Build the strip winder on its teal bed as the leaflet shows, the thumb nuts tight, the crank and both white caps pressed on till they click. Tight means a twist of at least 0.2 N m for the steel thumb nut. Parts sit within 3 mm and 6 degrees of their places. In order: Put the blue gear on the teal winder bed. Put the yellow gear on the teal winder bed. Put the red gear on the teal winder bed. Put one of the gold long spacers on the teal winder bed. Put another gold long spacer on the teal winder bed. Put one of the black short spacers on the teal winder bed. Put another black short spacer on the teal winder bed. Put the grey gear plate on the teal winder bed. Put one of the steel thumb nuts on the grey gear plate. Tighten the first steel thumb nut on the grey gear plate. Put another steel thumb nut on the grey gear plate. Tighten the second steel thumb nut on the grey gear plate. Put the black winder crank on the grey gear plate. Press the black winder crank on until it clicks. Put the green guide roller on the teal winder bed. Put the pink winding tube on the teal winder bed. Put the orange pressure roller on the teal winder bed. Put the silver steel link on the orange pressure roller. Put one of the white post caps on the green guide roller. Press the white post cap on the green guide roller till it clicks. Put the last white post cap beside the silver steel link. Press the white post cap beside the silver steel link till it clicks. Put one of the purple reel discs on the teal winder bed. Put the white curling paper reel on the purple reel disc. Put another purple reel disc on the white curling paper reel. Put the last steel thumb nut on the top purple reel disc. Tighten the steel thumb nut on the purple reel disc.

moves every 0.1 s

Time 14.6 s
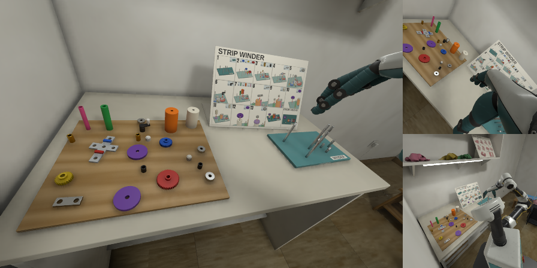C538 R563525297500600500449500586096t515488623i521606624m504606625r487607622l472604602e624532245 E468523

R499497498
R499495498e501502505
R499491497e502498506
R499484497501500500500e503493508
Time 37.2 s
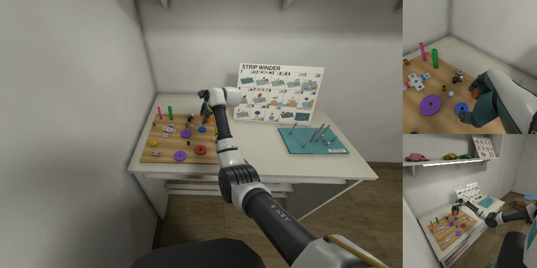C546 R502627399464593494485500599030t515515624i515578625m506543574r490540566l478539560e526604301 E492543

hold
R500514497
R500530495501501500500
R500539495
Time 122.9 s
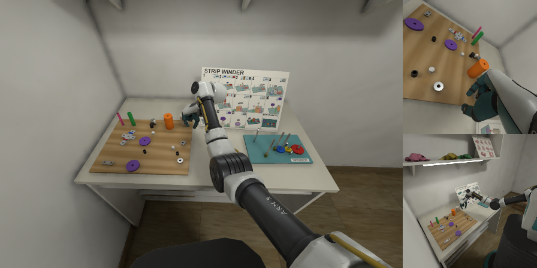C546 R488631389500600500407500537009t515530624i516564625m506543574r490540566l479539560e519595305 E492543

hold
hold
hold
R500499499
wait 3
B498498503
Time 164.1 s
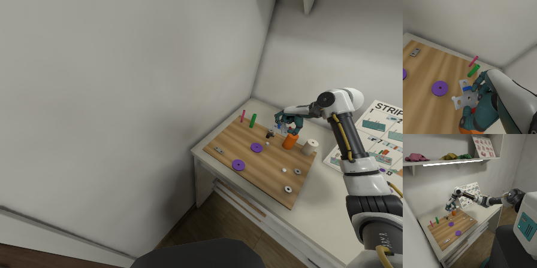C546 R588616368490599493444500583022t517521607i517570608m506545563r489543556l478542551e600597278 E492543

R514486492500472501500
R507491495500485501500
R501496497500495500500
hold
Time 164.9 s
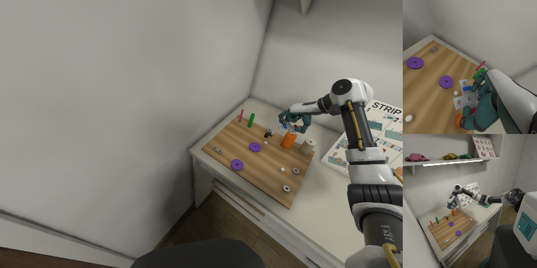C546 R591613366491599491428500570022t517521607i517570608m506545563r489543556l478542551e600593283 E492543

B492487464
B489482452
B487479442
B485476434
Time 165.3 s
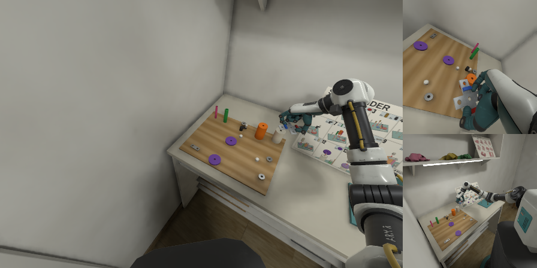C546 R591613366491599491428500570022t516521607i517570608m506545563r489543556l478542551e598592285 E492543

B483473427
B482472423
B482471420
B482472421
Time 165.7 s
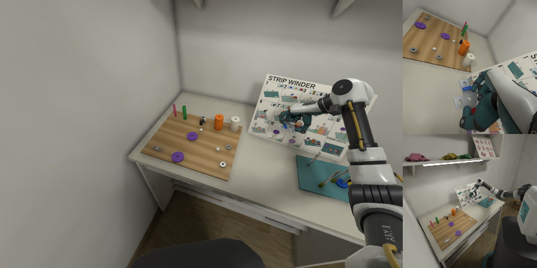C546 R591613366491599491428500570022t516521607i517570608m506545563r489543556l478542551e597593285 E492543

B483473425
B484474429
B486477438
B488480447
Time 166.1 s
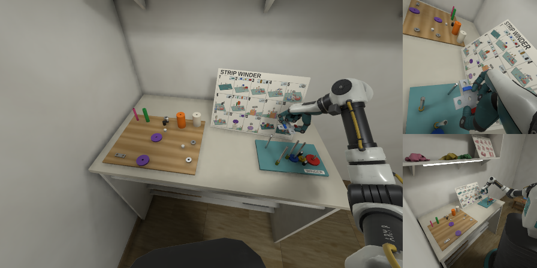C546 R590613367491599491428500570022t516521607i517570608m506545563r489543556l478542551e597593285 E492543

B490484457
B493489469
B496494483
hold
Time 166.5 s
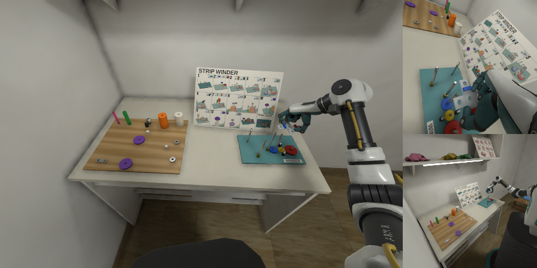C546 R590613367491599492428499570022t516521607i517570608m506545563r489543556l478542551e599593283 E492543

hold
hold
hold
hold
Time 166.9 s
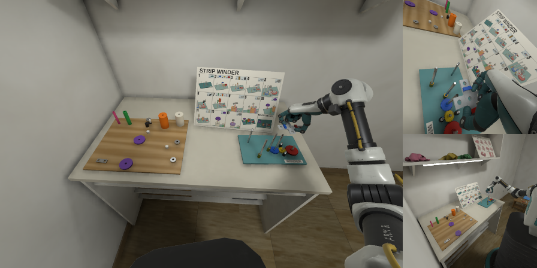C546 R591613367491599491428500570022t516521607i517570608m506545563r489543556l478542551e600593282 E492543

hold
hold
hold
R505499493501500499500
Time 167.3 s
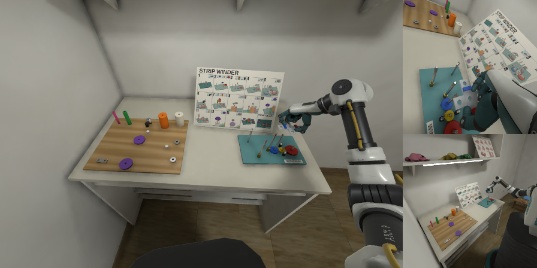C546 R591613366491599491428500570022t516521607i517570608m506545563r489543556l478542551e600593282 E492543

R511499487502500498500
R510499488
hold
hold
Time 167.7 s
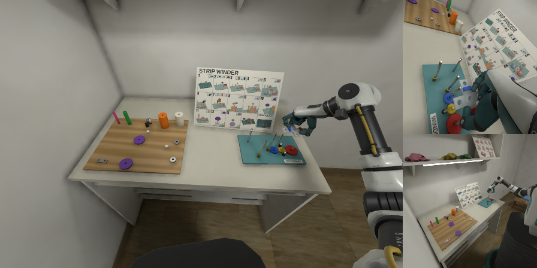C546 R594614363493599493428500570022t516521607i517570608m506545563r489543556l478542551e605591277 E492543

R498498500
hold
hold
R500502498
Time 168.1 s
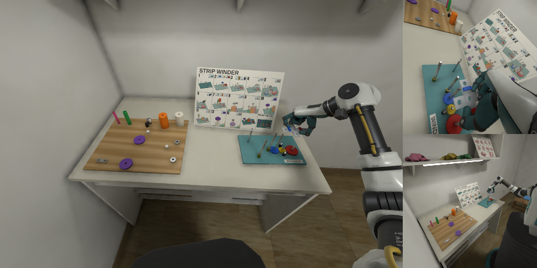C546 R594614363493599493428500570022t516521607i517570608m506545563r489543556l478542551e605591277 E492543

R500506498
R499507499
R499505499
R499504499
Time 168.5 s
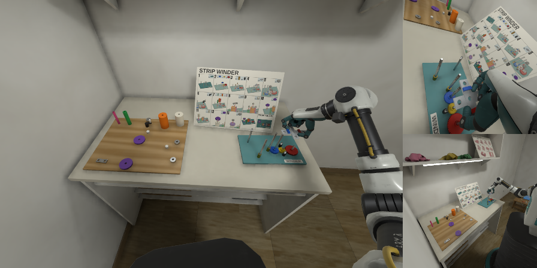C546 R594617363493599493428500570022t516521607i517570608m506545563r489543556l478542551e605592276 E492543

R499504499
R499506499
R499506499
R499504499
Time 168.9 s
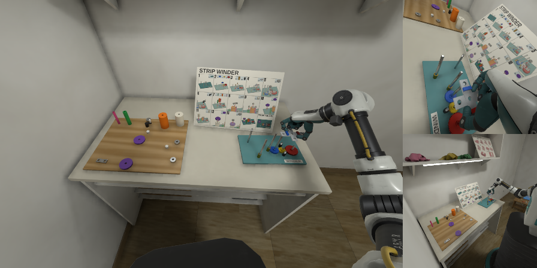C546 R594620363493599493428500570022t516521607i517570608m506545563r489543556l478542551e604593276 E492543

hold
hold
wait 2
R499511498
R499524498
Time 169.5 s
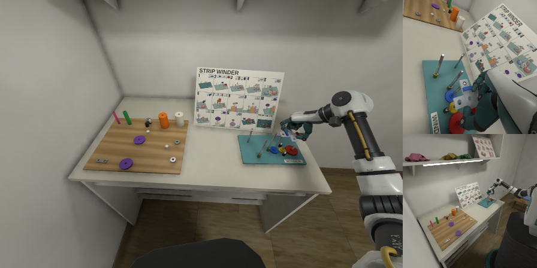C546 R594621363493599493428500570022t516521607i517570608m506545563r489543556l478542551e604594276 E492543

R499531499t499505497i501494498
R499528499
R499517498t499504498
R499504499t499501499i501495499r500499500l501500501
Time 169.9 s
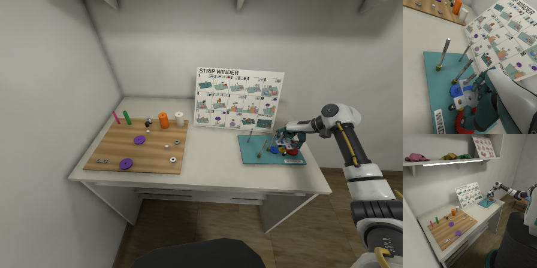C546 R594634363493599493428500570021t516522606i517571608m506545563r489543556l478542551e602598274 E492543

R499498499i501496499m500500502r500499502l501499502
Rt500501499m500499503r500499503l501499503
R499499498m500499504
R499504498r500499502
